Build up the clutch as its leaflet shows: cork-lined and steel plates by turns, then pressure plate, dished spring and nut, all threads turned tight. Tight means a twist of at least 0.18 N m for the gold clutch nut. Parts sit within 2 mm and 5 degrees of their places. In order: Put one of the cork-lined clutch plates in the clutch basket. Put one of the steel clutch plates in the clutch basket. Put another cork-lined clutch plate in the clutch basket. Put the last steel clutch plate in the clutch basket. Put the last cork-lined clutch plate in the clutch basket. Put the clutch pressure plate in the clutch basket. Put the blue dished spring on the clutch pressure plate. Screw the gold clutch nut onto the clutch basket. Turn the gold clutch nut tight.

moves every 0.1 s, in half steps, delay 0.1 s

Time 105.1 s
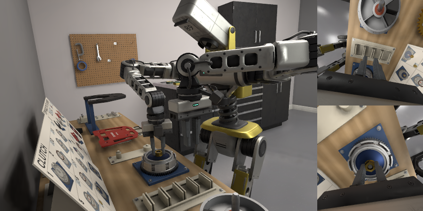C512 R494588430500600500599500517026e465507491 L519558379500600500411500455018e591501369

R500500500500608500500
R500500500500608500500e503492495
R500500500500610500500
R500500500500610500500
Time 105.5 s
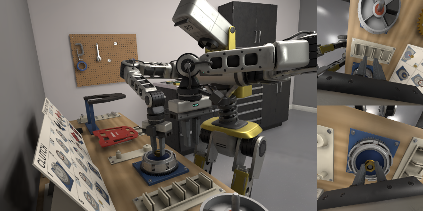C512 R494588430500600500580500441026e465507490 L519558379500600500411500455018e591501369

R500500500500608500500
R500500500500608500500
R500500500500608500500e504488497
R500500500500608500500
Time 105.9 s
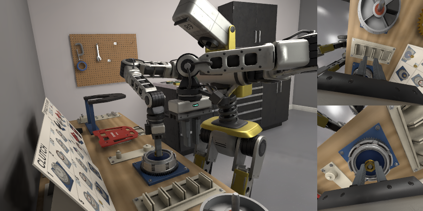C512 R494588430500600500513500401026e465506490 L519558379500600500411500455018e591500368

R500500500500610500500
R500500500500586500500
R500500500500542500500
hold
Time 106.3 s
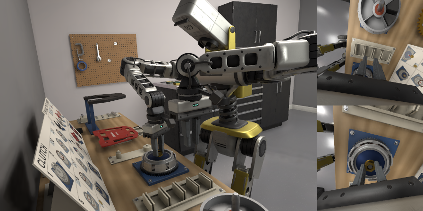C512 R494588430500600500434500425026e466504490 L519558379500600500411500455018e591501369

hold
R500500500500500500512
hold
hold
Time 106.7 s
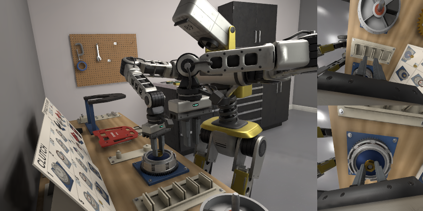C512 R494588430500600500431500428028e466504490 L519558379500600500411500455018e591501369

hold
R500500500500492500500
R500500500500456500500
R500500500500416500500
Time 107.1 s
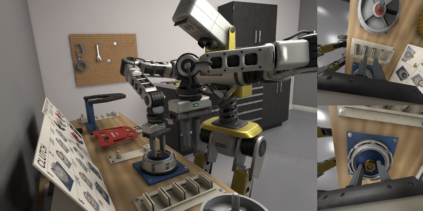C512 R494588430500600500432500426038e466504490 L519558379500600500411500455018e591501369

R500500500500396500500
R500500500500392500500
R500500500500390500500e500500500
R500500500500390500500
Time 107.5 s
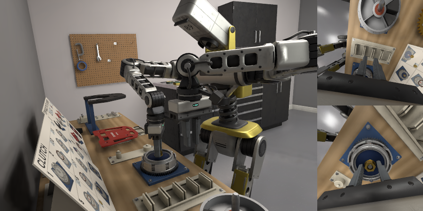C512 R494588430500600500495500400038e466506490 L519558379500600500411500455018e591501369

R500500500500392500500
R500500500500392500500
R500500500500392500500
R500500500500392500500
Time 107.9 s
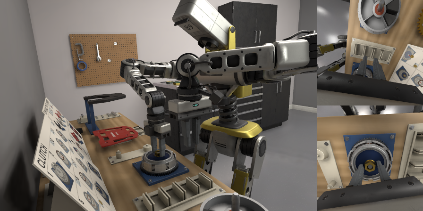C512 R494588430500600500569500428038e465507490 L519558379500600500411500455018e591501368

R500500500500390500500e500498500
R500500500500390500500
R500500500500392500500
R500502500500392500500
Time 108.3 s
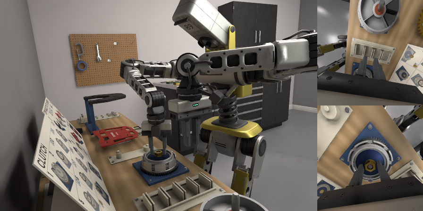C512 R494588430499600500600501500038e465507490 L519558379500600500411500455018e591500368

R500500500500392500500
R500500500500392500500
R500500500500392500500
R500500500500392500500e500498500
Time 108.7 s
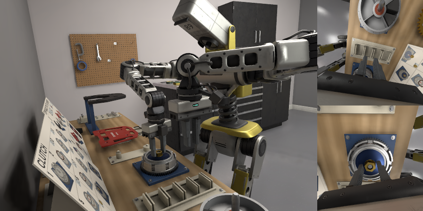C512 R494588430499600500570501572038e465508491 L519558379500600500411500455018e591500368

R500500500500392500500
R500500500500390500500
R500500500500390500500
R500500500500392500500
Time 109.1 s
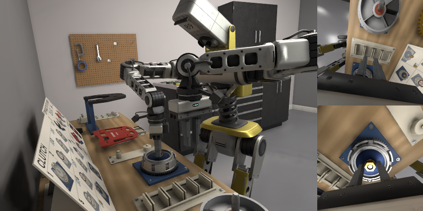C512 R494588430500600499496501600038e464509491 L519558379500600500411500455018e591500368

R500500500500392500500
R500500500500392500500
R500500500500392500500e502498496
R500500500500398500500
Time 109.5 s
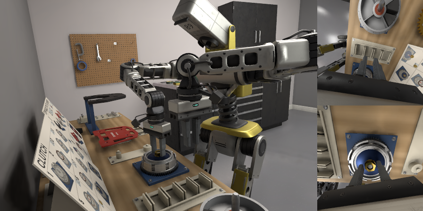C512 R494588430501600499425501567038e464510492 L519558379500600500411500455018e591500368

R500500500500436500500
R500500500500476500500
hold
hold
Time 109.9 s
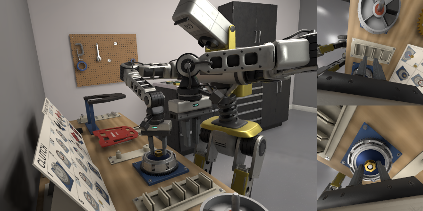C512 R494588430501600500403501523038e464510492 L519558379500600500411500455018e591500368

R500500500500502500462
hold
hold
hold
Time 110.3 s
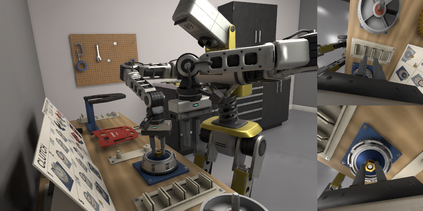C512 R494588430501600500403501524026e464510492 L519558379500600500411500455018e591500368

R500500500500506500500
R500500500500542500500
R500500500500582500500
R500500500500600500500
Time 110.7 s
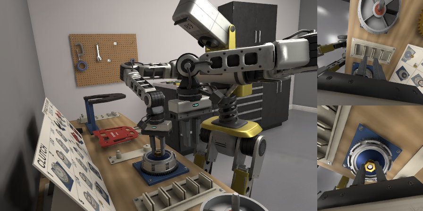C512 R494588430501600499410501544026e464510492 L519558379500600500411500455018e591500368

R500500500500602500500e503496495
R500500500500602500500
R500500500500604500500
R500500500500604500500
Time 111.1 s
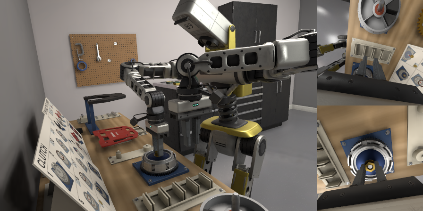C512 R494588430500600499465501594026e464509492 L519558379500600500411500455018e591500368

R500500500500602500500e502496496
R500500500500602500500
R500500500500604500500
R500500500500604500500e502496496
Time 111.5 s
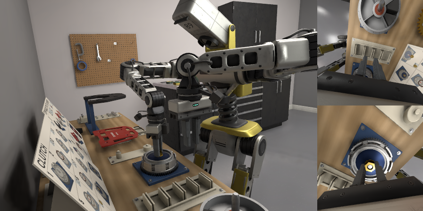C512 R494588430500600499539501592026e465509491 L519558379500600500411500455018e590500368

R500500500500604500500
R500500500500604500500
R500500500500602500500e504492497
R500500500500602500500
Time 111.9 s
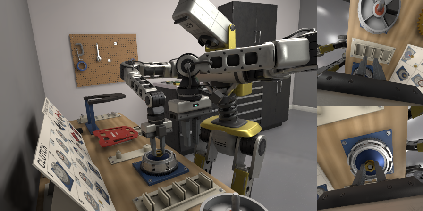C512 R494588430499600500592501539026e465508491 L519558379500600500411500455018e590499368

R500500500500604500500
R500500500500604500500
R500500500500604500500
R500500500500602500500
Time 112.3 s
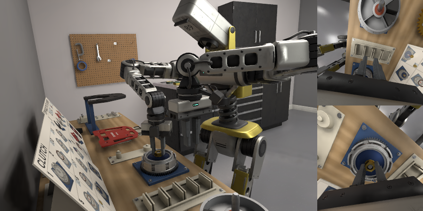C512 R494588430499600500596501473026e465507490 L519557379500600500411500455018e591501369

R500500500500602500500
R500500500500604500500
R500500500500604500500e502492496
R500500500500604500500
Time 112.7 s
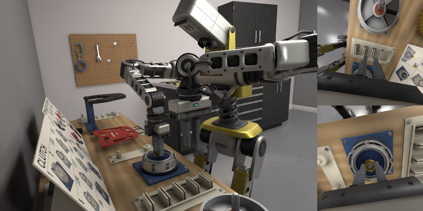C512 R494588430500600501543501410026e465507490 L519558379500600500411500455018e591501369

R500500500500602500500
R500500500500586500500
R500500500500570500500
R500500500500562500500
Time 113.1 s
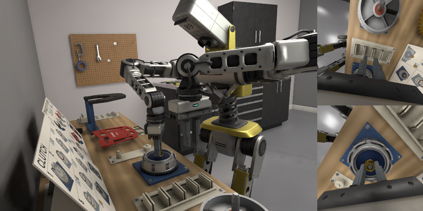C512 R494588430500600500478501402026e465506490 L519558379500600500411500455018e590500368

R500500500500562500500
R500500500500562500500e504488497
R500500500500558500500
R500500500500538500500
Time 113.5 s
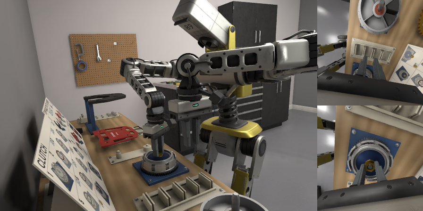C512 R494588430501600500439500421026e466505490 L519558379500600500411500455018e591500368

hold
hold
R500500500500504500520
hold
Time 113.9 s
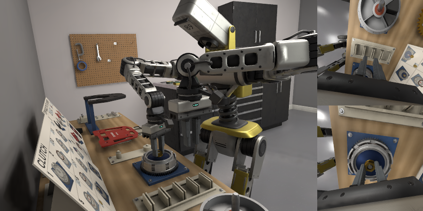C512 R494588430501600500432500427026e466504490 L519558379500600500411500455018e591500368

hold
hold
hold
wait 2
R500492500500498500500
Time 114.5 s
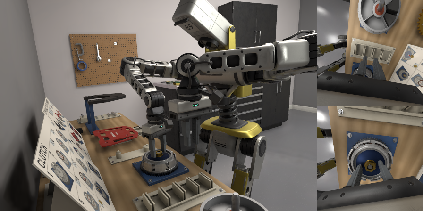C512 R494588430501600500430500428046e466504490 L519558379500600500411500455018e591500368

R500480500500494500500
R498466504500490500500
R494454513500484500500
R487450530500478500500
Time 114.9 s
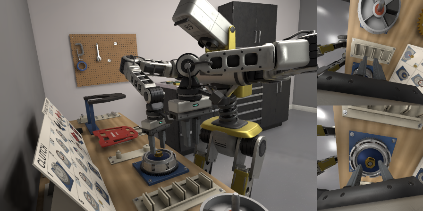C512 R494583430501600500434500424046e466502491 L519558379500600500411500455018e591500368

R479450546500474500500
R470452559500470500500
R466452568502468501500
R467454571502468501500
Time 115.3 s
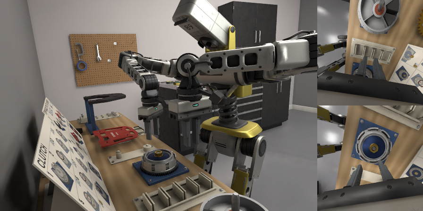C512 R489572441500600500451500413046e462496502 L519558379500600500411500455018e591500368

R470458565501470498500
R475468550501476498500
R483480534502484501500
R492490516502492501500
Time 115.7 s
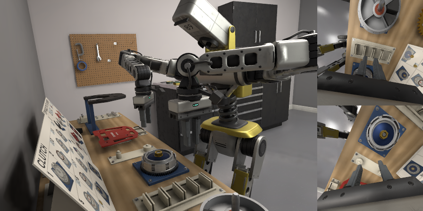C512 R483564453501600500470500405046e460494519 L519558379500600500411500455018e591500368

hold
hold
hold
hold
